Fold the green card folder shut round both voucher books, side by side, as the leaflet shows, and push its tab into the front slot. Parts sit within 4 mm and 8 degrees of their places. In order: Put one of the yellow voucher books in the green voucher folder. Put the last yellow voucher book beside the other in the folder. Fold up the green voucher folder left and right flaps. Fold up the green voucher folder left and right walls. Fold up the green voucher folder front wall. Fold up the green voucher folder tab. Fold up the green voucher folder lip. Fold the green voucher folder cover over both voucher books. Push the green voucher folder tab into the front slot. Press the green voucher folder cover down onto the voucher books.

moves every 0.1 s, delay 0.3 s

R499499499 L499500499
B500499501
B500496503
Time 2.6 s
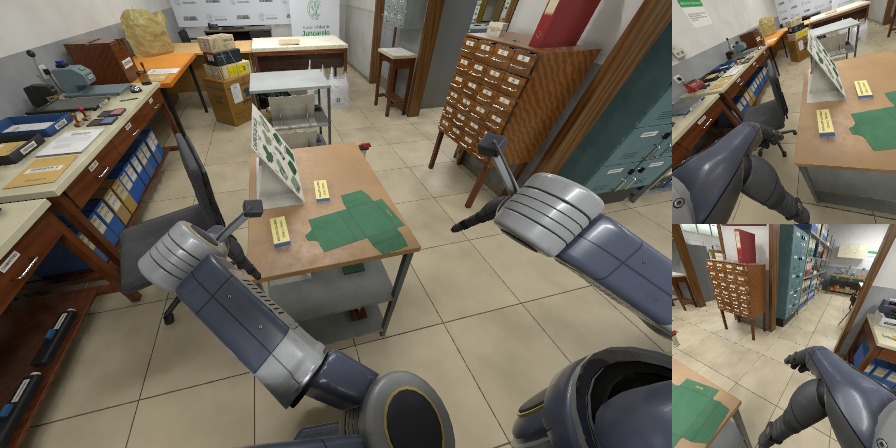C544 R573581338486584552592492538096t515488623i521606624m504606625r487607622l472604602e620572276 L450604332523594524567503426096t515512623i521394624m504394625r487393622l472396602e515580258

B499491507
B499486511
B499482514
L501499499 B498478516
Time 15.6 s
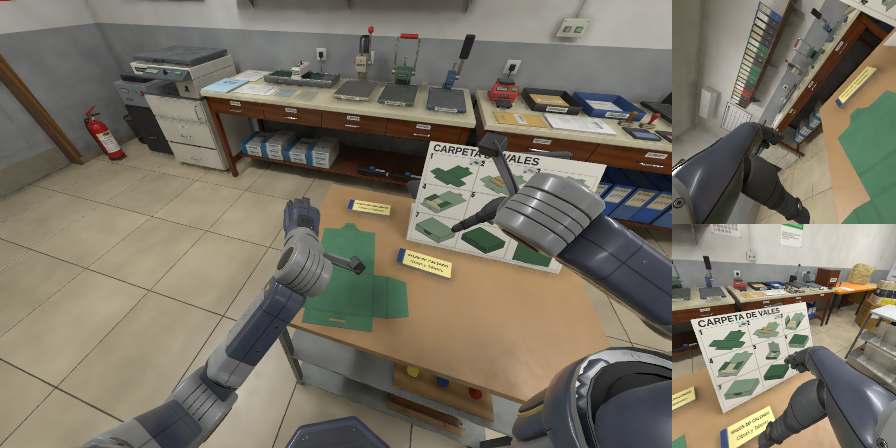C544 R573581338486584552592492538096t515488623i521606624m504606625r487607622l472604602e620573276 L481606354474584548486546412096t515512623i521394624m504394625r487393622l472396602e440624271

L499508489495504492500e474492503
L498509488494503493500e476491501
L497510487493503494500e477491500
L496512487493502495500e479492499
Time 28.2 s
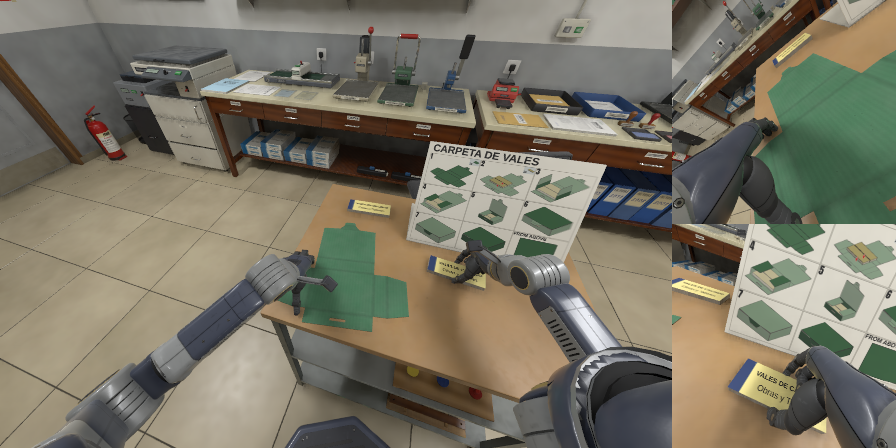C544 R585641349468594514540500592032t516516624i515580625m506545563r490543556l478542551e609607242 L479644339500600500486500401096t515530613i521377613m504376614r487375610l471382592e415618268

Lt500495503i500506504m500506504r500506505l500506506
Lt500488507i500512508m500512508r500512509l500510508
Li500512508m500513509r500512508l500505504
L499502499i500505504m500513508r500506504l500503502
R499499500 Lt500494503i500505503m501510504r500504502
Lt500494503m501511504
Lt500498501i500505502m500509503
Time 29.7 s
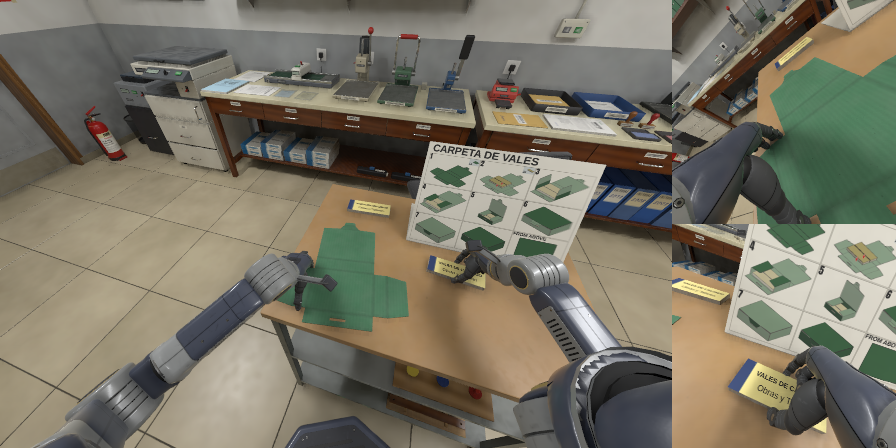C544 R585641349468594514540500592032t516516624i515580625m506545563r490543556l478542551e609607242 L479642340500600503486503401096t515519619i521391623m504385622r487396621l472399604e414618269

R499493499 L502507498
R497489499 L504507499
R494487499501498500500 L507507500
R489487497500495500500 L509508500
R483489494500492499500 L511508499
R477492493500490500500 L512508499t502495501i500503500m502504501r500494499l499494496
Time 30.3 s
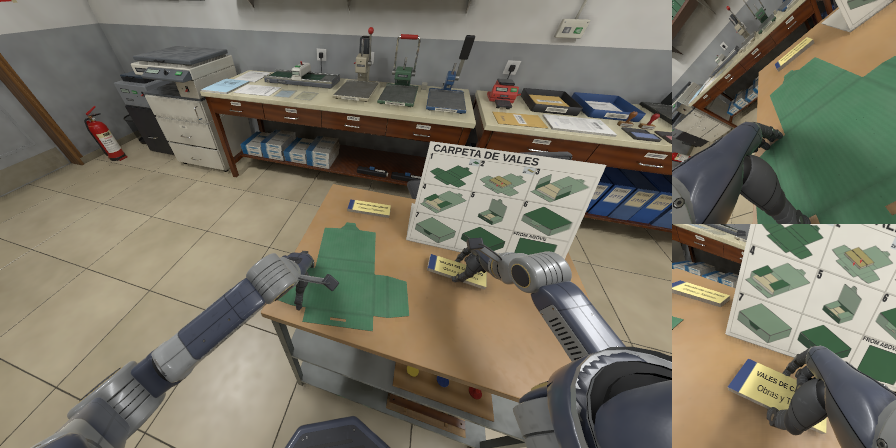C544 R584637349468594514539499592032t516516624i515580625m506545563r490543556l478542551e610606243 L481642341500600503487503401096t514519619i521392623m502388623r487397621l472399604e416617271

R474494493500489500500e504495503 L513508500
R474494493500489500500e504495504 L512508500
R476494493500490500500e503496504 L510508500i501507503m503506503r501500500l500505504
R481496494500493500500e502498504 L508508499i501505503r500501500l501503502
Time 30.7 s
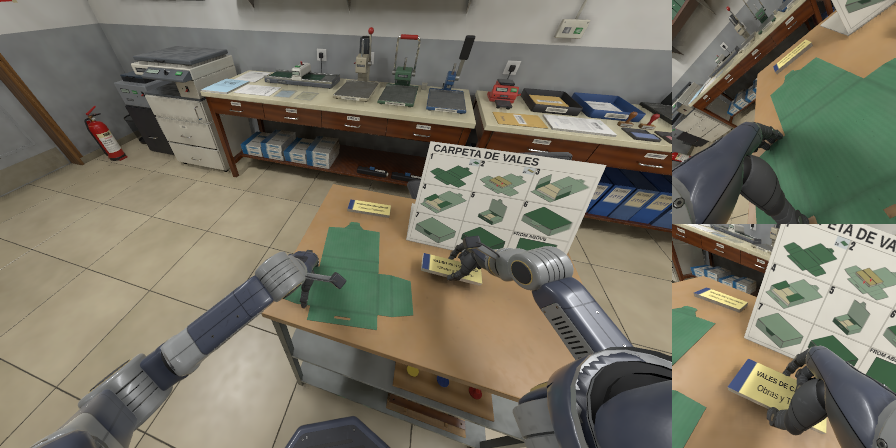C544 R576634347467594510528500596032t516516624i515580625m506545563r490543556l478542551e611604244 L484642341500600503487503401096t513517619i520392623m501389622r487394621l472396602e418616274

R488497496500495500500 L507508499m502504502r500500499
R495498498 Li500503500l500496497
hold
R500500500 Lr500498500
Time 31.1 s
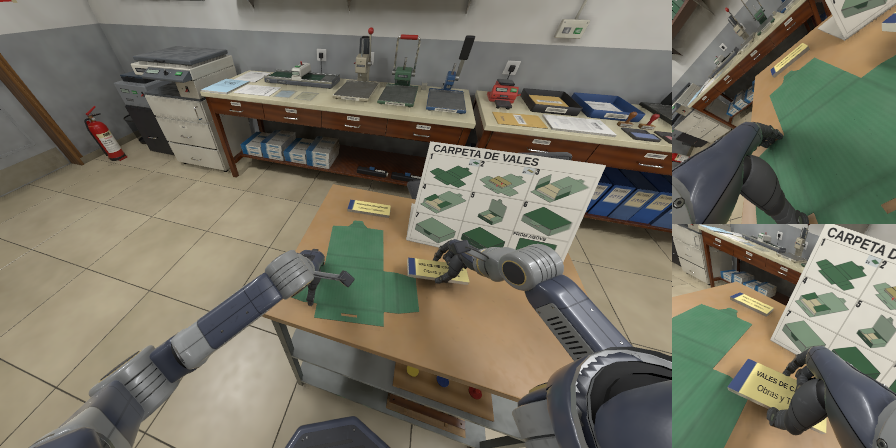C544 R566632344467594506515499599032t516516624i515580625m506545563r490543556l478542551e613602246 L488642342500600503487503401096t513516620i521392623m502389623r488392621l472398603e420616276

hold
hold
hold
Lr500501500
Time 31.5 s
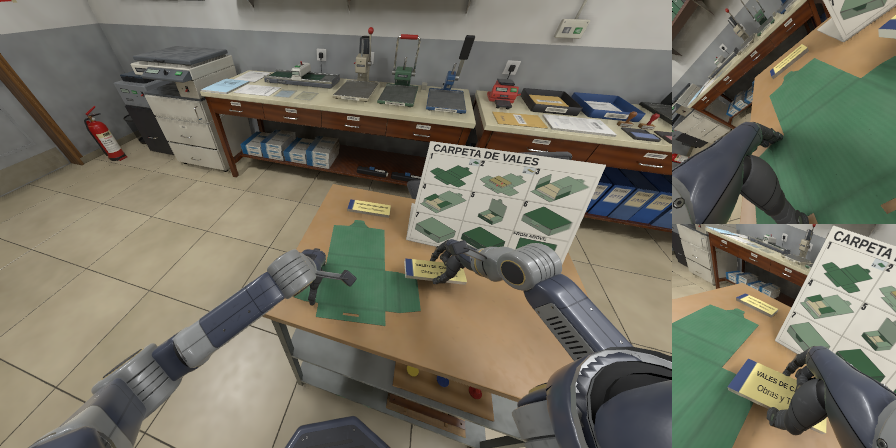C544 R566631344467594505513499599032t516516624i515580625m506545563r490543556l478542551e612602246 L488642343500600503487503401096t513516619i520394624m502390623r488390620l472396602e420616276

R500500501
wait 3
L501508497t502500501i501498499m502501500r500498499l499495497
L501507497t502509498i501489495m502492495r500490494l499489492
R499499499 L501504497t504517491i501481487m502488491r500484489l499486489
R497499499 L500499498t502517488i501481487m501485489r500482487l498486486
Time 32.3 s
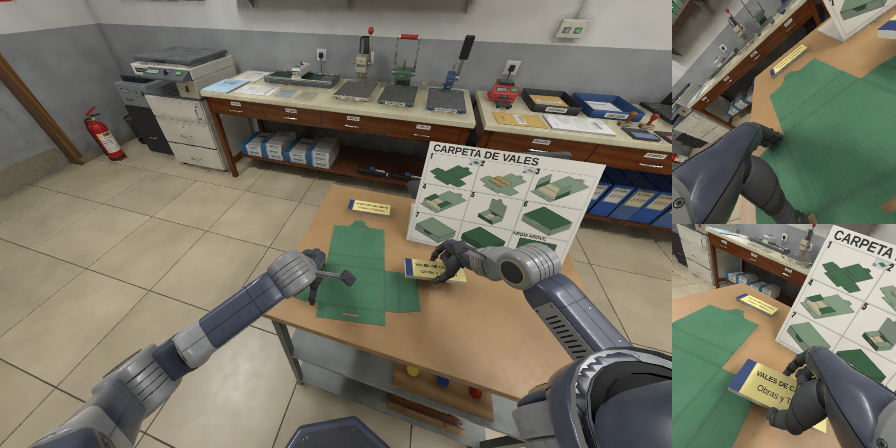C544 R566632344467594505514499599032t516516624i515580625m506545563r490543556l478542550e612602246 L488642343500600503487503401096t513516620i520394624m502390623r488391620l472395602e420616276

R493499499 L497490499t502512488i501485485m501488491
R487499499 L493481500t499505494i501492492m500492494r500494495
R481499500 L488476500500502500500t498501498i500497497e490490506
R476499501 L483476500501505500500l499496496e485490501
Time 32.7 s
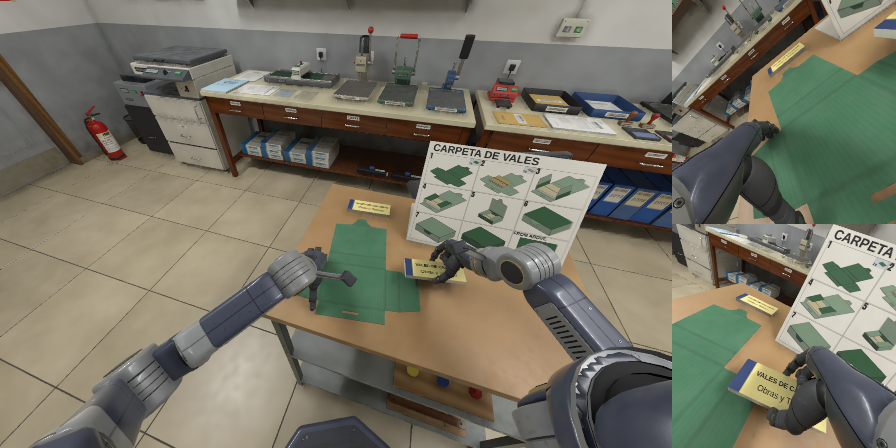C544 R565632344467594505514500599032t516516624i515580625m506545563r490543556l478542551e612603246 L488642341500600501487501401096t517534611i521375612m504376613r487372608l471380590e420615276

R472500500 L476480500502508499500e480495491
R469500500 L471485500503512498500l499497496e476499482
R467500500 L468488500504515498500
R468500500 L466490500504516499500
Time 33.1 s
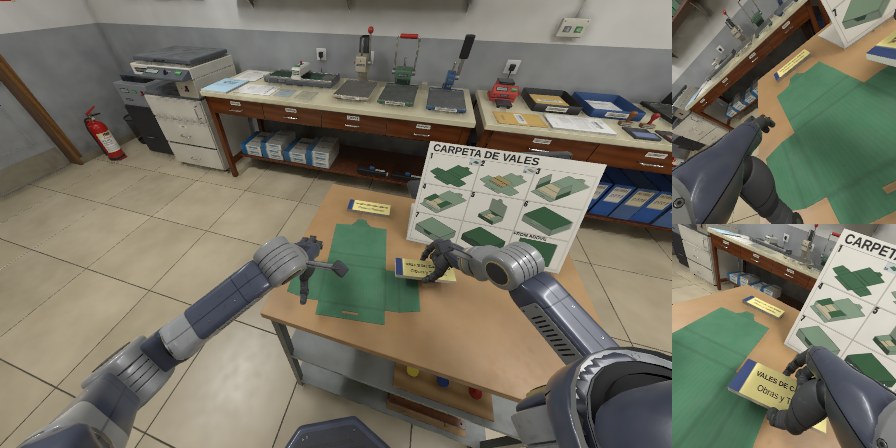C544 R556632344467594505514500599032t516516624i515580625m506545563r490543556l478542551e610606252 L482632342500600502481502402096t515536607i521370607m504370609r487369605l470377586e414612276

R469501500 L467491499504516498500
R470501500e491505522 L470492497504516498500
R472502500 L474496494503516498500
R475503500 L477498492503517497500
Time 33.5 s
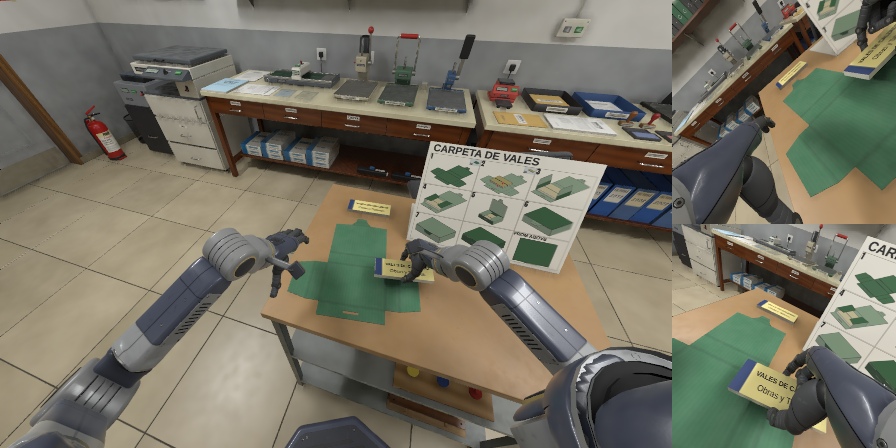C544 R542632345467594505514499599032t516516624i515580625m506545563r490543556l478542551e606610261 L469627342503600507459508409096t515536607i521370607m504370609r487369605l469375583e404612265

R477503500 L480499491503517497500
R477503501 L481500490503516497500e490497484
R477503501 L481500490502516497500
R477503500 L481500490502516497500
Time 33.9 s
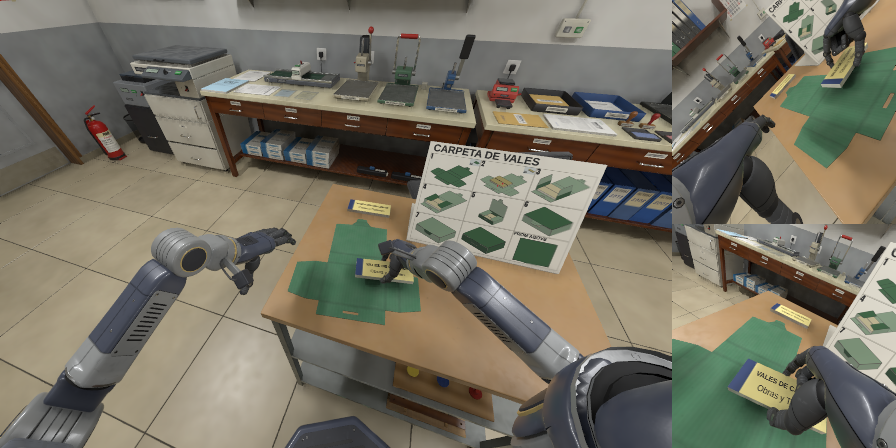C544 R530634345467594505514500599032t516516624i515580625m506545563r490543556l478542551e601612269 L458625340510599511438515423096t515536607i521370607m504370609r487369605l469375583e398612255

R479503500t500522496 L482500490503516497500
R480503501e490501514 L484499491503515498500
R485502500 L488499493502511498500
R491501500 L492499496501507499500
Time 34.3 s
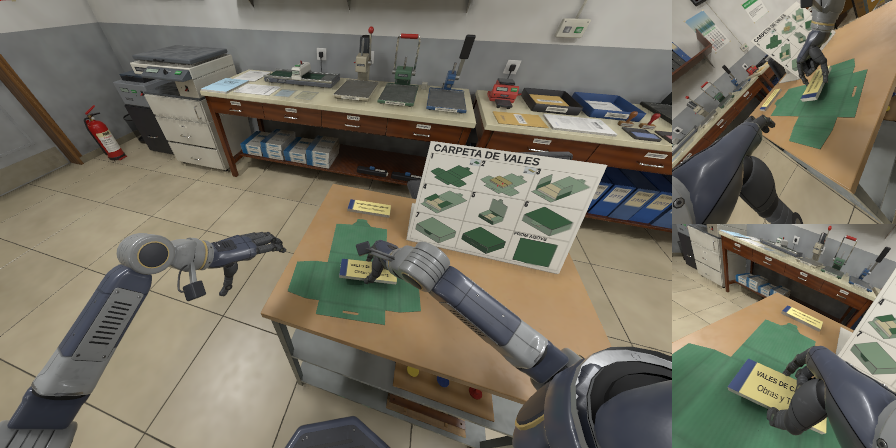C544 R519635346467594505514500599032t515516624i515580625m506545563r490543556l478542550e595614276 L449625335518598512420522444096t515536607i521370607m504370609r487369605l469375583e395611250

L497499497
R499499499 L500500498500501500500
hold
hold
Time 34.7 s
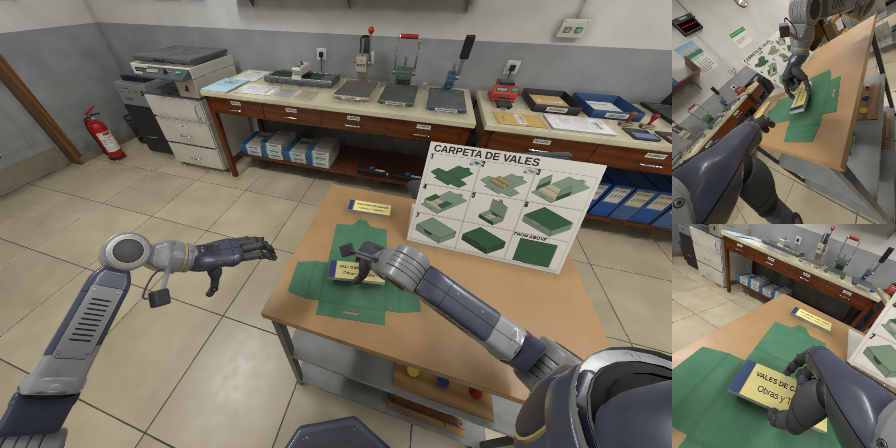C544 R514637346467594505514499599032t514516624i515580625m506545563r490543556l478542551e593615279 L445625333521597512415524454096t515536607i521370607m504370609r487369605l469375583e395610249

hold
hold
R501499499
hold
R501499499t503522496 L501500500
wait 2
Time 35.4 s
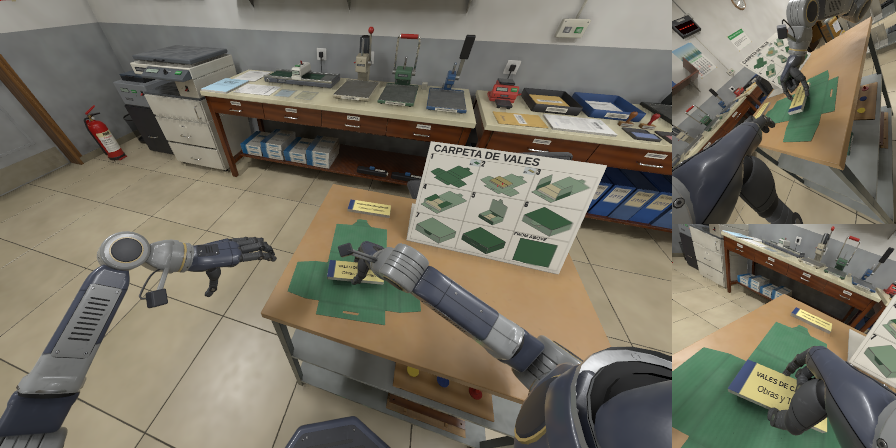C544 R514636346467594505514499599032t514516624i515580625m506545563r490543556l478542551e593615279 L445625333522597512415524454096t515536607i521370607m504370609r487369605l469375583e395611249

hold
R500500499
R501502500500501500500
R501505500500502500500
R500506501500503500500
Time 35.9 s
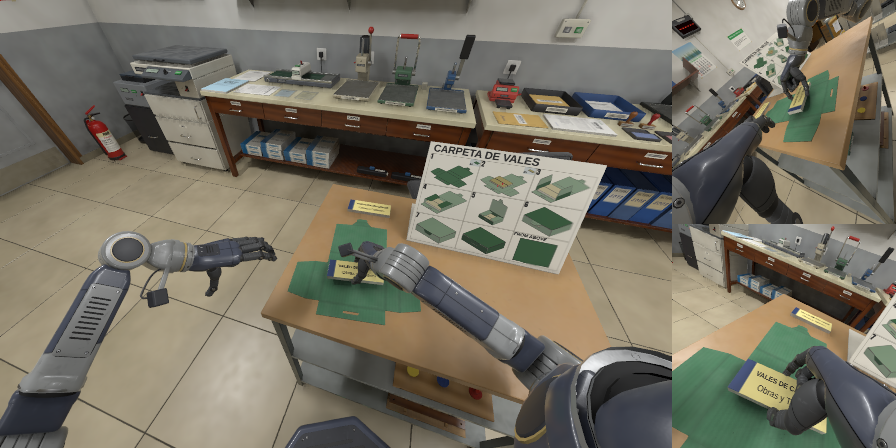C544 R514636346467594505514499599032t516516624i515580625m506545563r490543556l478542550e593615279 L445625334522597512415524454096t515536607i521370607m504370609r487369605l469375583e395611249

R500506501
R500505499
R501503499
R501502499
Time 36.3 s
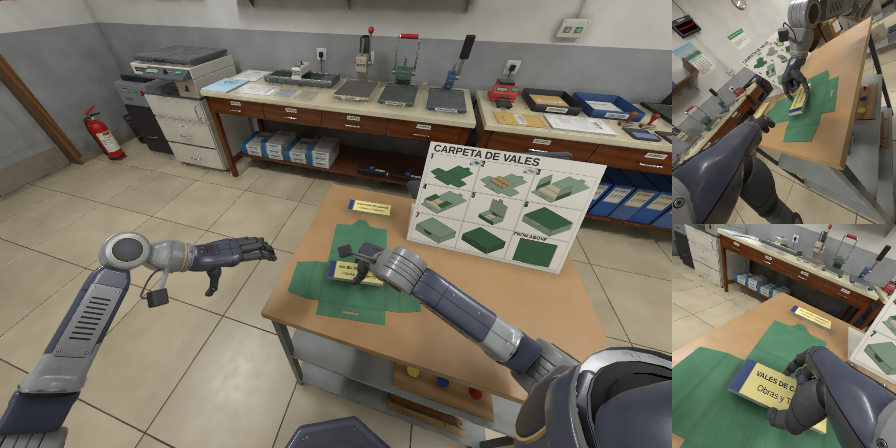C544 R514639347467594506517500599032t516516624i515580625m506545563r490543556l478542550e591616278 L445625334522597512415524454096t515536607i521370607m504370609r487369605l469375583e395611249

hold
hold
hold
Rt500511499i501489499
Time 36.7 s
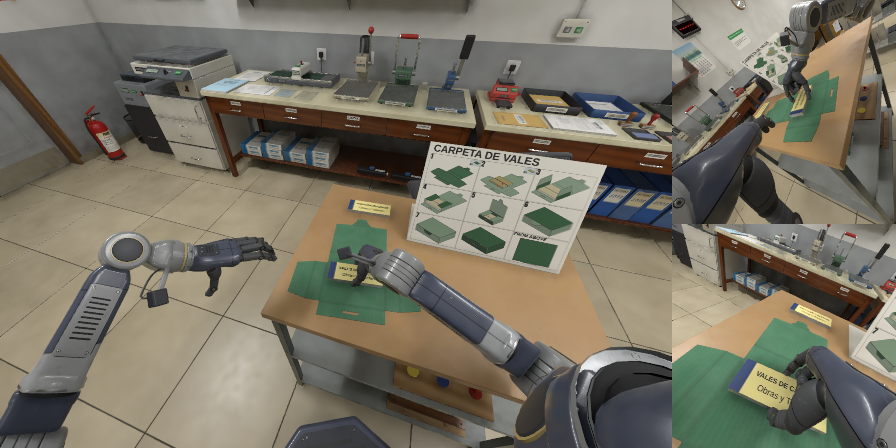C544 R515640347467594506517500599032t515515624i515580625m506545563r490543556l478542550e591616277 L445625334522597512415524454096t515536607i521370607m504370609r487369605l469375583e395611249

Rt499500500i500499500
Rt500499500i500501500
Rt500498500i500503500
Rt500497500i500503500
Rt500491500i500507500m500499503r500499502l500499501
Rt500489500i500509500m500499507r500497503l501497503
Rm500498507r500498506l500498504
Rm500500506r500499504l501499506
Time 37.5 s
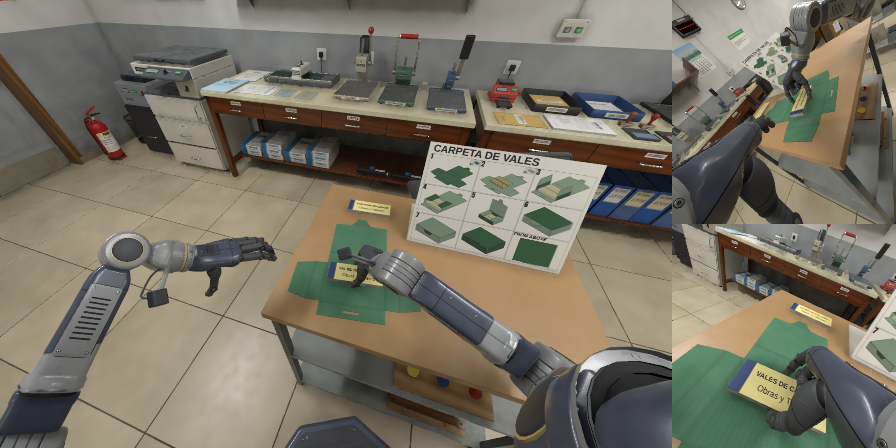C544 R515640347467594506517500599040t515510625i515585626m506545563r490542556l478542551e591616277 L445625334522597512415524454096t515536607i521370607m504370609r487369605l469375583e395611249

Rm500500505r500500503
R500499500r500500502l501499504
R500497500r500500502l500500502
R501492501r500500502l500500502
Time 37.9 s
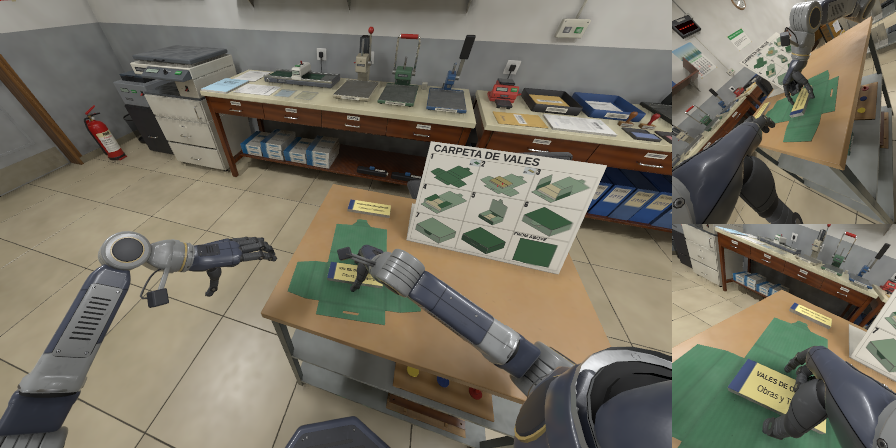C544 R515640347467594506517500599051t515501625i515592626m506543572r490540562l479540557e591616277 L445625334522597512415524454096t515536607i521370607m504370609r487369605l469375583e395611249

R501485503r500500502
R503481510502500500500r500500502e503491514
R506481521504500500500e504488517
R510483532505500499500e504487517
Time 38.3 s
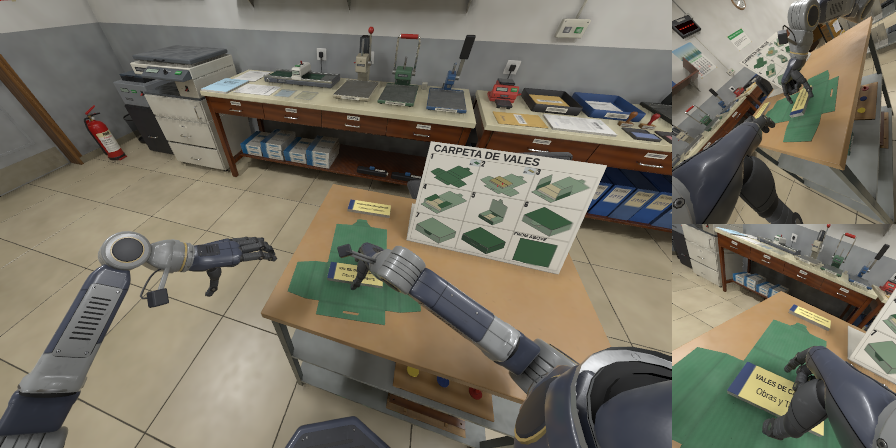C544 R515637348467594506517500599051t515501625i515592626m506543574r490540565l479539560e591615279 L445625334522597512415524454096t515536607i521370607m504370609r487369605l469375583e395611249

R513486541507500499500e503486516
R514488546508500499500e503486515
R514489547509500499500e501487515
R514491548508500499500e499487516
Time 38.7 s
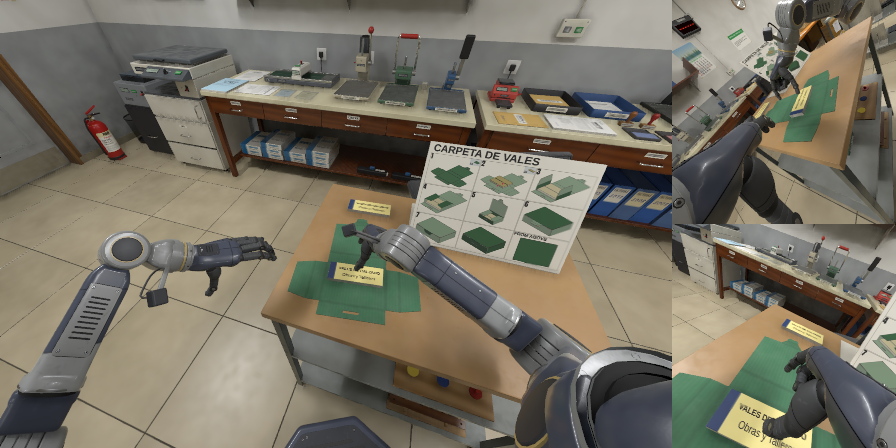C544 R519629362468594513517492598051t515501625i515592626m506543574r490540566l479539560e593609287 L445625334522597512415524454096t515536607i521370607m504370609r487369605l469375583e395610249

R514495549505501499500e496486518
R513500549502502500500e491485522
R512505550500503501500e487484524
R511508550498504501500e483483526
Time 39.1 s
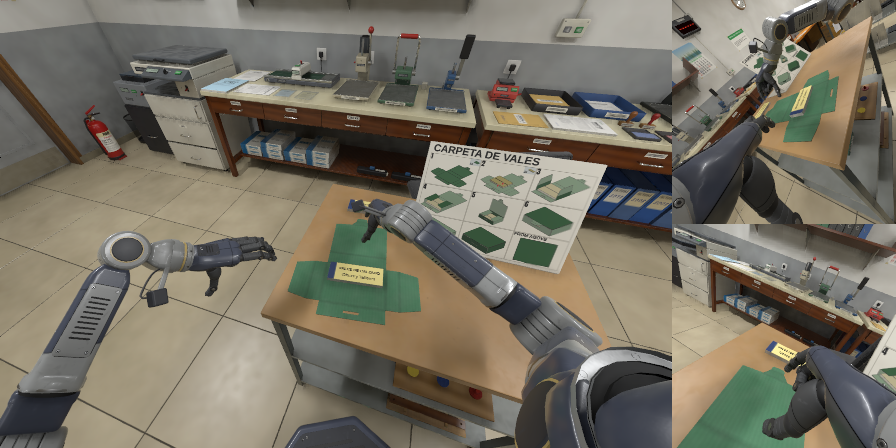C544 R525626384470593522516482597051t515501625i515592626m506543574r490540566l479539560e593603295 L445625334522597512415524454096t515536607i521370607m504370609r487369605l469375583e395610249

R511510548497504501500e479482527
R509512542496503501500e477483525
R508515533495502501500
R506515522496502501500
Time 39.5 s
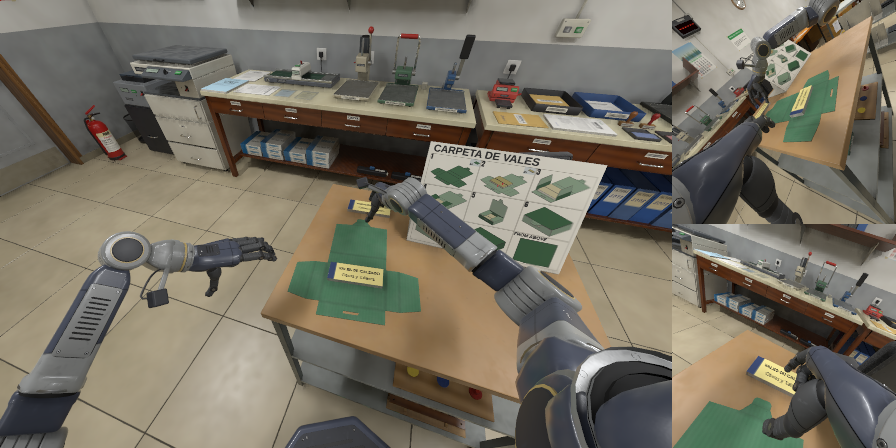C544 R530630408469593520522487597051t515501625i515592626m506543574r490540566l479539560e586595306 L445625333521597512415524454096t515536607i521370607m504370609r487369605l469375583e395611249

R504512511497501501500
R502508504498501501500 L500499498
R501504500499500500500
R501501499
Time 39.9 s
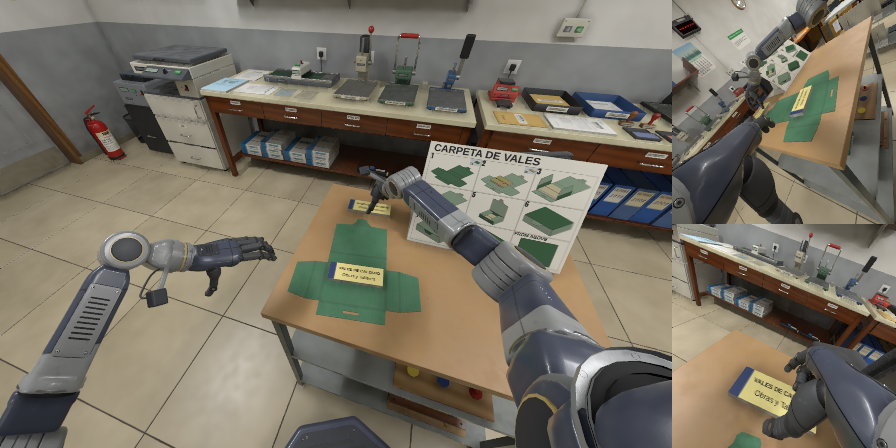C545 R532636417468594514523494597051t515501625i515592626m506543574r490540566l479539560e577590312 L445625333522597512415524454096t515536607i521370607m504370609r487369605l469375583e395610249

hold
hold
R500501499499501500500
R500504499
R500506499498500501500
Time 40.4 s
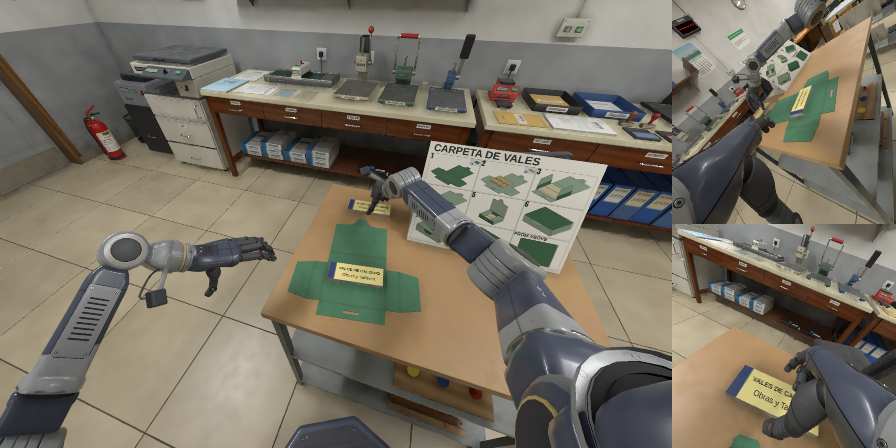C544 R532636417468594513523494597051t515501625i515592626m506543574r490540566l479539560e576590313 L445625333522597512415524454096t515536607i521370607m504370609r487369605l469375583e395610249

R500508499497499501500
R500506500497500501500
R501504500
hold
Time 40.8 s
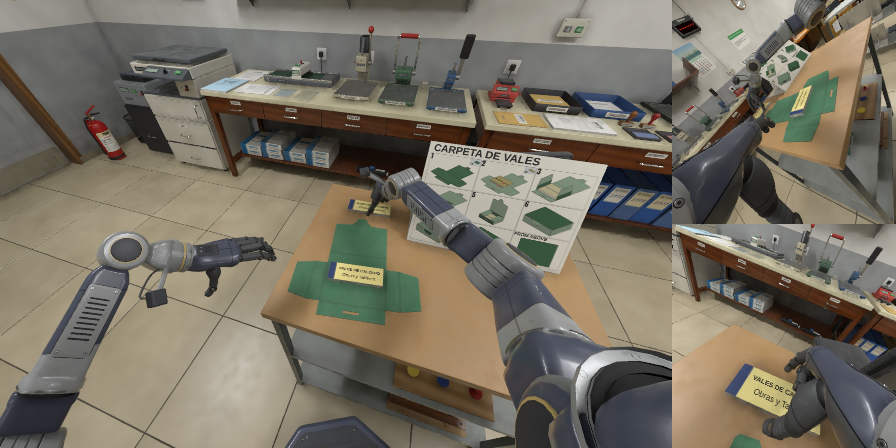C544 R532639417467594511524497597051t515501625i515592626m506543574r490540566l479539560e574590314 L445625333522597512415524454096t515536607i521370607m504370609r487369605l469375583e395610249

R500500498
hold
hold
Rt500503500i501497500
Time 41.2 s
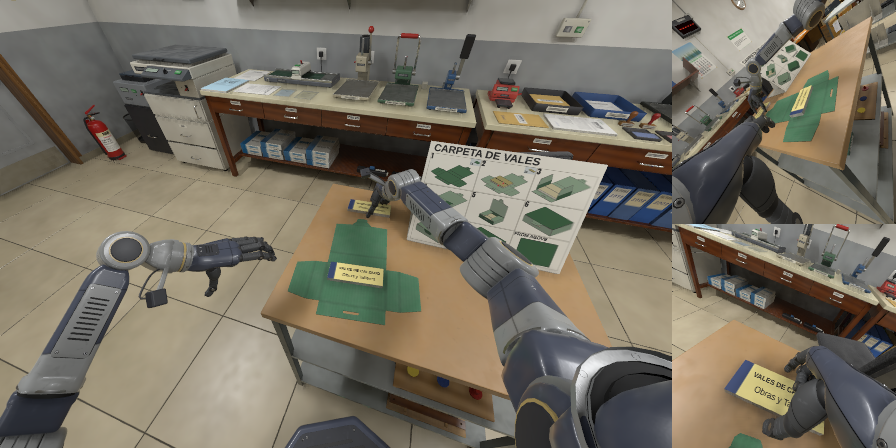C544 R532640417467594509524499597051t515501625i515592626m506543574r490540566l479539560e573590314 L445625333522597512415524454096t515536607i521370607m504370609r487369605l469375583e395610249

Rt500504500i501496500
Rt500504500i500496500
Rt500504500i500495500
Rt500504500
Rt500504500i500496500
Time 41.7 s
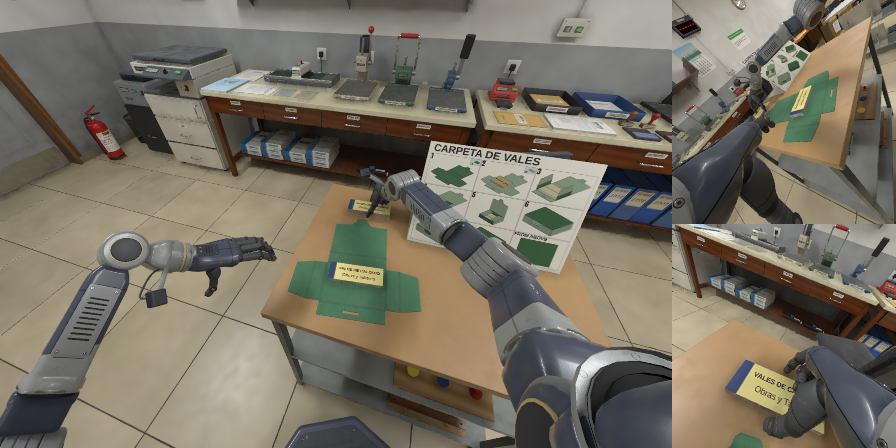C544 R532641417467594509524499597046t515505625i515588626m506543574r490540566l479539560e573590314 L445625333522597512415524454096t515536607i521370607m504370609r487369605l469375583e395610249

Rt500504500i500495500
Rt500503500
Rt500503500i500495500
Rt500504500i500495500
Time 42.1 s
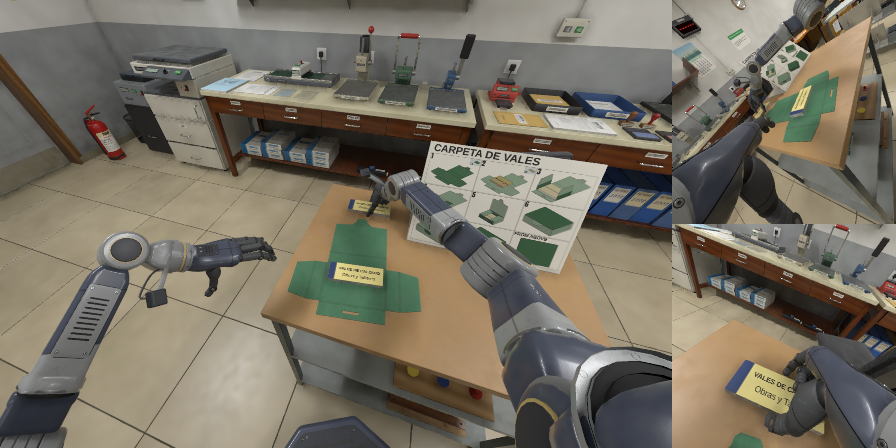C544 R532641417467594509524499597039t515509625i515583626m506543574r490540566l479539560e573590314 L445625333522597512415524454096t515536607i521370607m504370609r487369605l469375583e395610249

Ri500495500
hold
Rt500512499i501488498m500500498r500501498l500500498
Rt501520497i502480496m500500497r500500497l501500497
Rt501522497i502479496m500500497r500500497
Rt501524496i502478495m500500497r500500497l501501497
Rm500500497r500500497
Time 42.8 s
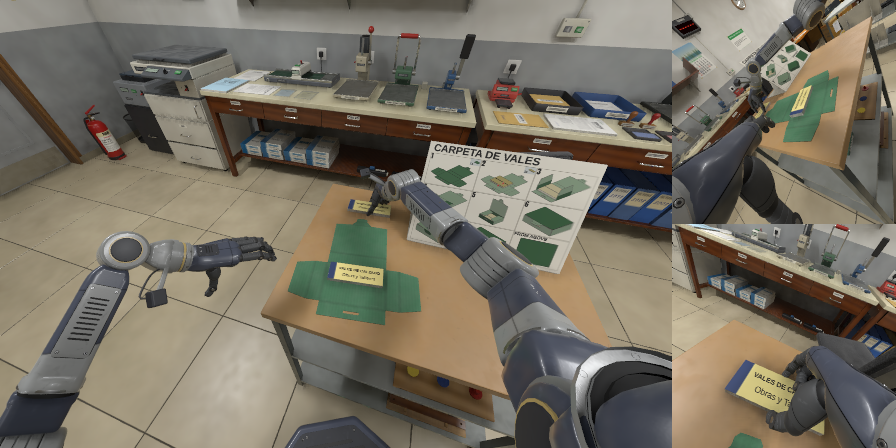C544 R532641417467594509524499597033t515512624i515577625m506543572r490540564l479539558e573590314 L445625333522597512415524454096t515536607i521370607m504370609r487369605l469375583e395610249

Rm500500497r500500497l500500498
Rt502523496m500500497r500500497l500500498
hold
Rm500500497r500501497l500501498
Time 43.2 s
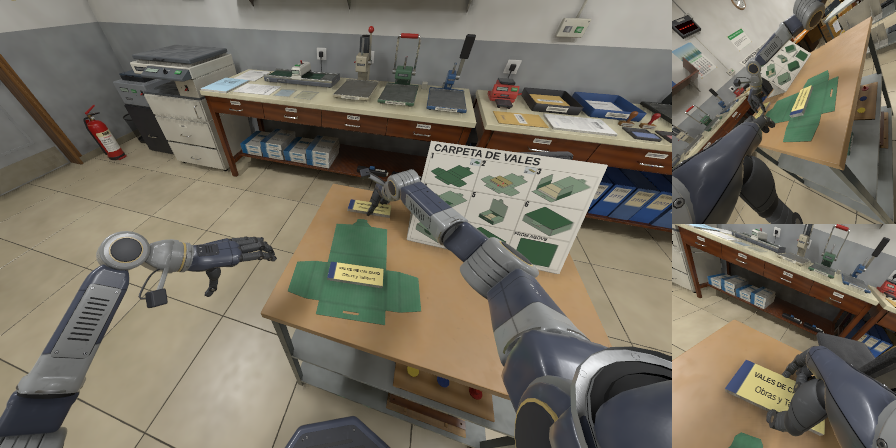C544 R532641417467594509524499597032t515513624i515577625m506543568r490540560l479540555e573590314 L445625333522597512415524454096t515536607i521370607m504370609r487369605l469375583e395610249

hold
hold
R500495499m500501498r499501499l500501498
R500490497
R498484491500499500500
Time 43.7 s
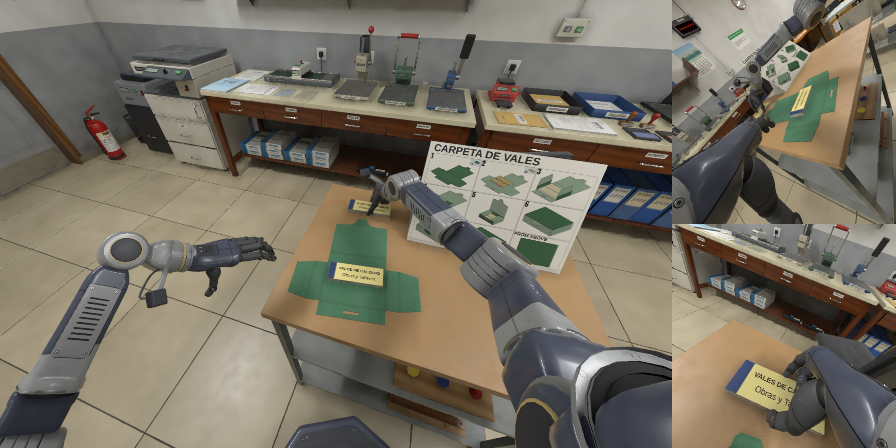C544 R532641417467594509524499597032t515513624i515577625m506544564r490541557l479541552e573590314 L445625333522597512415524454096t515536607i521370607m504370609r487369605l469375583e395610249

R496481482500497500500t501523496r500502499
R494481470500496500500e522503489
R491484460500496500500e525506484
R489489454499496500500e522511481
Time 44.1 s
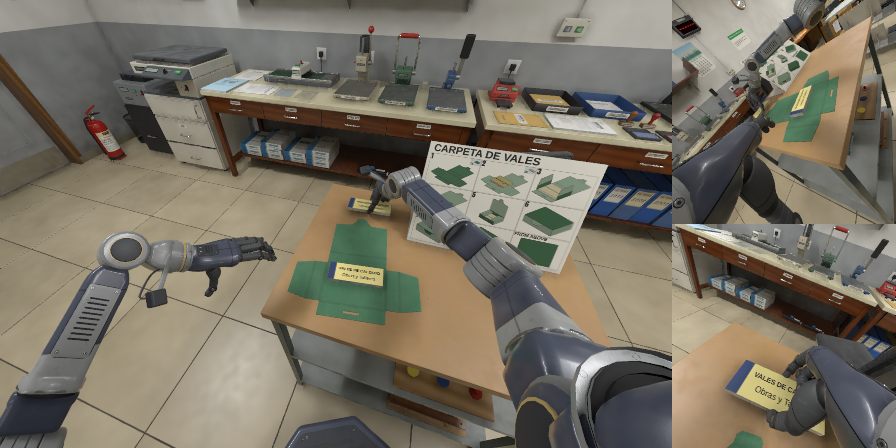C545 R531635413467594508522499598033t515513624i515577625m506545563r490542556l478542551e578590312 L445625333522597512415524454096t515536607i521370607m504370609r487369605l469375583e395610249

R488493451499497500500e519515480
R488498449e516517478
R488501448e513517478
R489501448e510517478
